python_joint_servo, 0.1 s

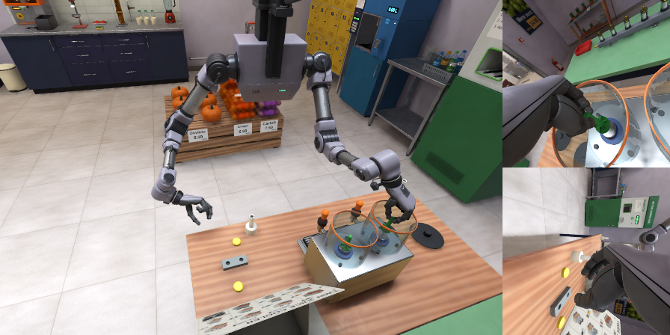R joints -6 38 85 99 -74 -156, 399 -341 133, 67 38 -64, -50 87 0, 36, tips 15 21 125, 23 72 125, 5 72 126, -11 40 66, -27 38 59. L joints 37 1 74 -21 -82 36, 650 348 328, -1 0 -100, -77 -64 0, 4, tips 16 -36 124, 21 -57 125, 5 -54 125, -12 -43 56, -28 -40 50. Torso joints 569. Base. Camera 1135 -277 1038, -75 15 -64, 17 99 3
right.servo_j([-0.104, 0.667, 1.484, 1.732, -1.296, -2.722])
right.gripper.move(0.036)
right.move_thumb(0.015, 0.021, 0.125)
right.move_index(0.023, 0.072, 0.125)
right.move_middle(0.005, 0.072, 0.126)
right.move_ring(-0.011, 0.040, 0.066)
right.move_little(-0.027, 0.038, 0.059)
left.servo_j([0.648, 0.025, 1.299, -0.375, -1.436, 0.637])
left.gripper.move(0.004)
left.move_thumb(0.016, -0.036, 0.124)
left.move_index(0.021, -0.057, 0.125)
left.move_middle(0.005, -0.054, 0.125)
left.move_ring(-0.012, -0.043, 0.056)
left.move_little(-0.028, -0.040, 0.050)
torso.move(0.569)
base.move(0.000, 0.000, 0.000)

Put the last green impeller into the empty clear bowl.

right.move_index(0.023, 0.073, 0.126)
left.servo_j([0.640, 0.022, 1.304, -0.389, -1.430, 0.636])
left.gripper.move(0.000)
left.move_thumb(0.017, -0.060, 0.114)
left.move_index(0.020, -0.046, 0.121)
left.move_middle(0.005, -0.040, 0.117)
left.move_ring(-0.012, -0.042, 0.056)
left.move_little(-0.027, -0.040, 0.051)
